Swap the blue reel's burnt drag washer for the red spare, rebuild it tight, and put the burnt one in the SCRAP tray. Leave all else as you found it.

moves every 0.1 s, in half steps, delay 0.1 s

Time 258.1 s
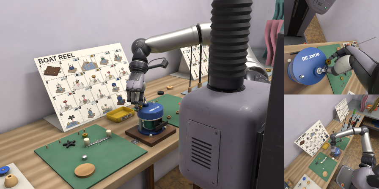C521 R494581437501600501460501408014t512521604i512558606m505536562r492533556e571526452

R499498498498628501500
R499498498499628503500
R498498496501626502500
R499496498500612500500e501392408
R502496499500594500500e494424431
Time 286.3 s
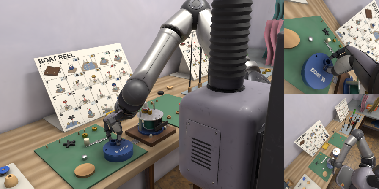C521 R474599414499600500430500572014t513521604i513559605m506538553r492536547e539509434

R499468498t500499500m500500501r500499501
R499458498t500498500m500499505r500499504
R499460498m500498506r500498505
R499474498m500499506r500498505
Rm500500505r500499504
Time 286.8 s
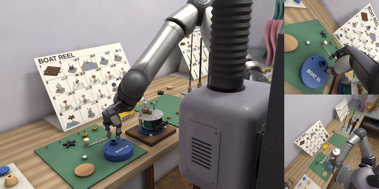C521 R474592414499600500430500572015t513520604i513559605m506536558r492534551e543507433

Rr500500503
R500498500
hold
Ri499501500r500500501
Rt500495501i499506501
Rt500486502i499516502
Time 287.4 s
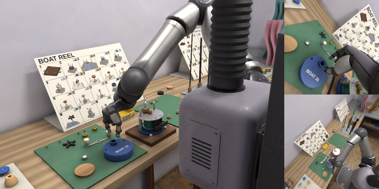C521 R474591414499600500430500572016t512519604i513560605m506536562r492534555e544506433

Rt500476500i500524499
Rt500475498i501523497
Ri501515497
hold
hold
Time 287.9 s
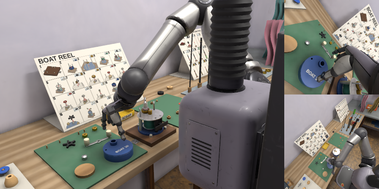C521 R474591414499600500430500572058t512492604i513588604m506536562r492534555e544506433

hold
R506474508502484499500t501507501i500494502
R516448519501468497500t501511497i500489497
R534430541501456497500t500513492i500488495e622514542
R551430562502452499500t500512487i500488488e647536551
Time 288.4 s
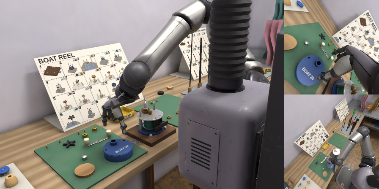C521 R476586416500600500423500563047t513499603i513580605m506536562r492534555e549506435

R565440579500450500500t500511489i500490489
R568452587500450500500t500512493i500490492
R568464587500450500500t501510497i501490497
R566474581502450499500i501491499
R556486570502450499500i501495500
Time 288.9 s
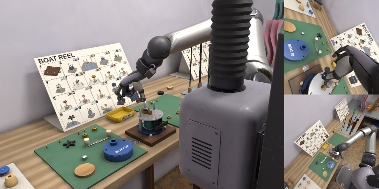C521 R490575433500600500405500531022t514516591i513563592m506536562r492534555e582518445

R548496559502454499500t500501500i501495500
R534506545502468499500t500502500i500499499
R525514532t499499500i500496499r500500499
R513512518501494497500t500501500i500498500r499500500
R506506508t500503500i500500501r500500501
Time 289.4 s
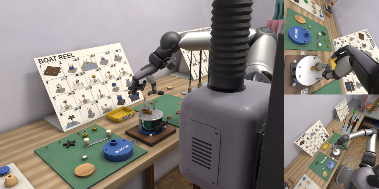C521 R499575445500600500400500506016t514518591i514557591m506536562r492534555e596534447

Rt500504499i500498499r500500499
R499500498500500500500t500503500i500499500r501500500
Rt500502499i500497499
Rt501501500i500500501r500500501
R499502498t500502499i500497499r499500500
R501506497t500500501i500501500
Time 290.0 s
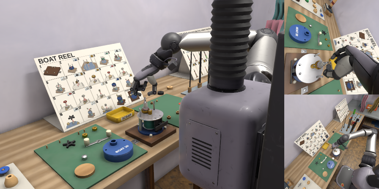C521 R499575446500600500400500506011t514522590i514555591m506536562r492534555e597535447

R501514497
R499520498
R499526498
R499528498r501500500
R499528498
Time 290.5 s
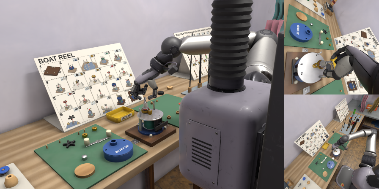C521 R499579445501600500400501506011t514522591i515556591m506536562r491534555e597536447

R499526498
R499520498
hold
hold
hold
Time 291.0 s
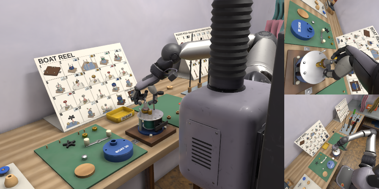C521 R499584445501600500400500506011t514522591i515556591m506536562r492534555e597537448

hold
R500502500
R500506500
R499508498
R499510498
R499510498e502512504
R499510498
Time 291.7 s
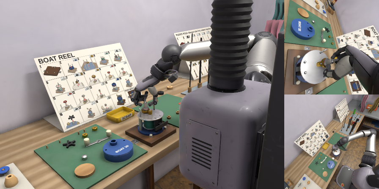C521 R500585445500600500400500506011t514522591i515556591m506536562r492534555e597538448

R497510499
R499510498m499500501
R499508498
hold
hold
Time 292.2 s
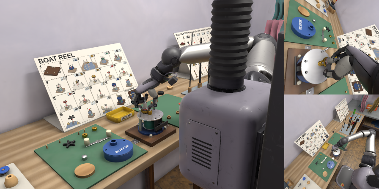C521 R499587445501600500400501506012t514522591i515556591m505536562r492534555e597539449

hold
Rt501502499
Rt500504499i500498500m500500498r500500499
Rt500503499r500500498
Rm501500497r500500497
Ri500498499m501500497
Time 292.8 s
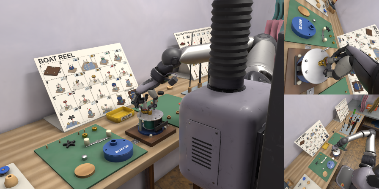C521 R500588446501600500400501506010t514523591i514556591m505536561r492534554e597539449

Rr500500498
Rt501503499i501497499m500500498
Rm500500498r500501498
Rm500500498
Rt500503499i500497499m500500498
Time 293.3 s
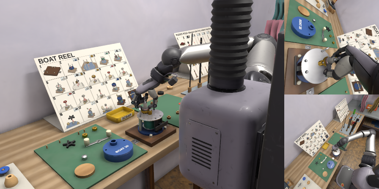C521 R499588446500600500400500506010t514524590i515555591m506537558r492534551e597539449

Rr499501498
Rt500503499i500497499m500501498
Rt500504499
R499496498i501496499
R499488498m500500499r500500499
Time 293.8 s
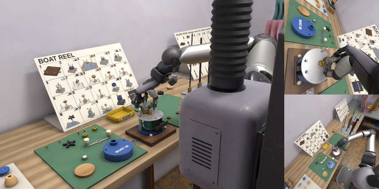C521 R500588446500600500400500506010t514524590i515555591m506537555r491536549e597539449

R499480498
R499474498
R498472496
R498470496
R499470498
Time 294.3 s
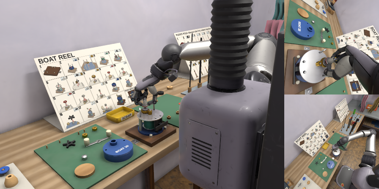C521 R500584446501600500400501506009t514524590i515554591m506537554r491536548e597538448

R499470498
R499472498
R499472498
R490474494
R467474483
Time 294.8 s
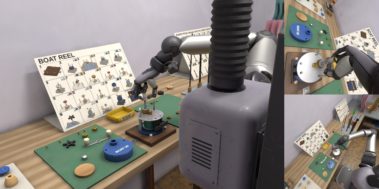C521 R500578445501600500400500506009t514524590i515554591m506537554r491536548e597536448

R441480467
R414492454500502500500
R398504444
R391514439t502505499i501495498m500500499e378436499
R390522437r500501499e374450494
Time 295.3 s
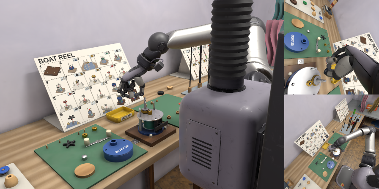C521 R487574438501600500400501507009t514524590i515554591m506537554r491536548e583524448

R390528437499502503500i500495498e370460487
R391536439e368470479
R393544440e370480474
R397552442t500504498e370494469
R401560445501502502500t500503499i500499500e376506466
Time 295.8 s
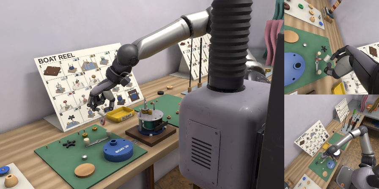C521 R463581425501600500400501508003t515528590i515550590m506537553r491536547e555515444

R414560454t499500501i500498502m500499509r501497509
R446542469t499501501i500498502
Rt499502502i500497502
Rt500503501i501496501
Rt500504500i501495500
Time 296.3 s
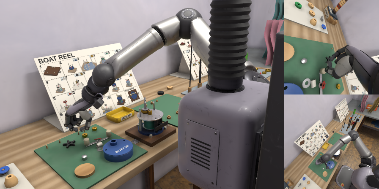C521 R447591416501600500400501508000t514531590i515548592m506536561r492533555e535516439

Rt500504500
Rt500504500i500497499
R502506504t500502500i500499500
R505520515t500497500i499504500
R508534525t500490501i499510500
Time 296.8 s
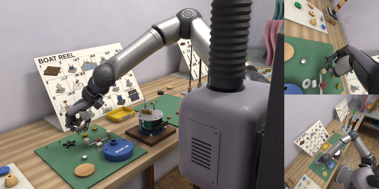C521 R447592417500600500400500508000t514534591i516544592m506536562r492533556e535516439

R510540529500502500500t500488500i498512499
R507540523
R506538517t500495499
R503530510i500501500
R503516505
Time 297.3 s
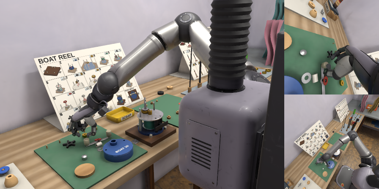C521 R449600422500600500400500509011t514523591i514556592m506536562r492533556e535519441

hold
hold
hold
R499488498t500497500i500503500
R499478498t499496500i499504500
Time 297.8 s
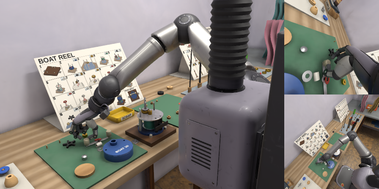C521 R449602423500600500400500509011t514522591i514556592m506536562r492533556e534520441

R499470498
R502464499t500498500
R511450504e530488507
R525434510
R551422521500498500500
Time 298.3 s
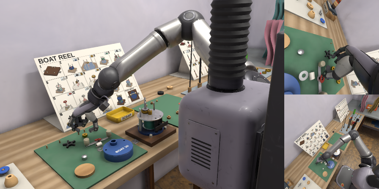C521 R450594423500600500400500509017t514519591i514560592m506536562r492533556e537518441

R577422533
R597430541e625498526
R608442546499498498500
R614452548
R616462549499498498500
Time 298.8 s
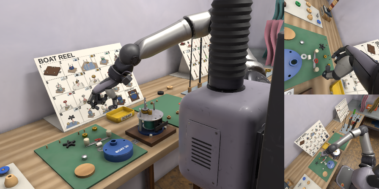C521 R468579432500600500400500508017t514518591i514560592m506536562r492533556e560516446

R614472548
R608480546e623564505
R594488540501498497500
R580496534
R560508526501498497500
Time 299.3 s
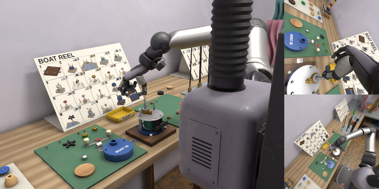C521 R492574442499600500400499507017t514518591i514560592m506536562r492533556e588527448

R543514519
R525512510
R511506504
hold
hold
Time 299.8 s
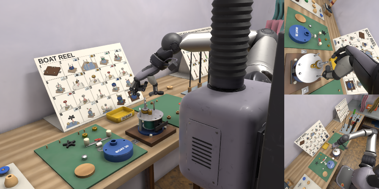C521 R499576445500600500400500507017t514518591i514560592m506536562r492533556e597535447

hold
R499502498
R498506496
R498514496
R499520498
R499522498
R499524498
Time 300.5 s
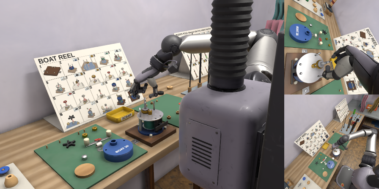C521 R499578445500600500400500507017t514518591i514560592m506536562r492533556e597535447

R499524498
R499524498
R499524498
R499524498
R499524498
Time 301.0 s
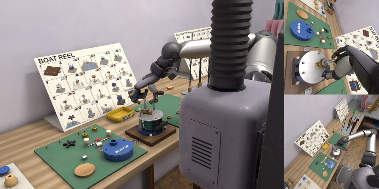C521 R499583445500600500400500507017t514518591i514560592m506536562r492533556e597537448

R499524498
R499516498
R499508498
hold
hold
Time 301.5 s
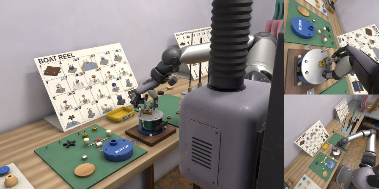C521 R499588445500600500400500507017t514518591i514560592m506536562r492533556e597538448

hold
Rt500505500i500495500
hold
Ri500495500
Ri501495500
Ri500495500
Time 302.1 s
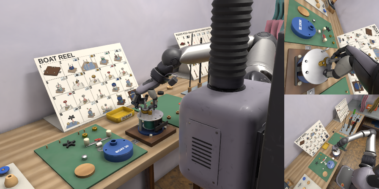C521 R499588445500600500400500507011t514523591i514555592m506536562r492533556e597538448

Rt500499499i500498499r500500499
Rt500502499i500497498m500500498r500500498
Rm500500497r500500497
Rt501504499i501495499
Ri501494498m500500497r500500497
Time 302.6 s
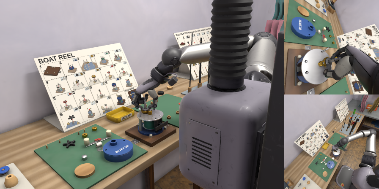C521 R499588445500600500400500507010t514523591i515554591m506536560r492534554e597538448

Rt501504498m500500497
Rr500500498
Rm500500497r500500498
hold
Rt500504498m500500497r500500498
hold
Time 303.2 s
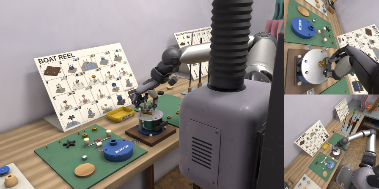C521 R499587445500600500400500507010t515523591i515554592m506537555r492534550e597538448

R499496498
R499486498m500501499r500501499
R499476498
R499468498
R499468498r499501499
R499468498
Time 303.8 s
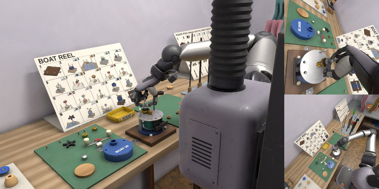C521 R499584445500600500400500507010t515523591i515554592m506537553r492534548e597537448

R499470498
R499468498t500502498i501496498r500501500
R497468499t500501499i501497499m500500502r500500501
R497468499t499501499r500500502
R499474498m500500503r500499502
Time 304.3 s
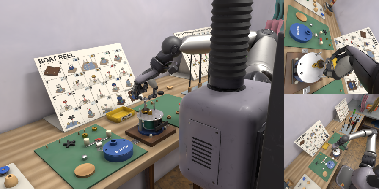C521 R500578445500600500400500507010t515523591i515554592m506537553r491536548e597535447

R499484498r500499502
hold
hold
hold
R506492521
R517486547
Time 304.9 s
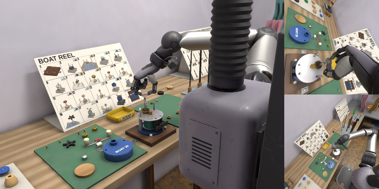C521 R499574445500600500400500507010t514523591i515554592m506537556r491534550e597534447

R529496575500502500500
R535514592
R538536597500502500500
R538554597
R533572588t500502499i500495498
